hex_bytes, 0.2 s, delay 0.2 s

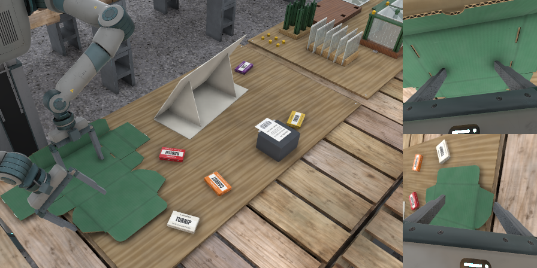R -330 1008 748, 58 81 11, -60 51 -62, 128. L -398 1066 978, 23 95 -22, 70 0 72, 128. Base. Camera 1083, 1 68 73, 100 -2 0

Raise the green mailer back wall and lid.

7F87FD80F8A0800837001800800800800800800000800800800
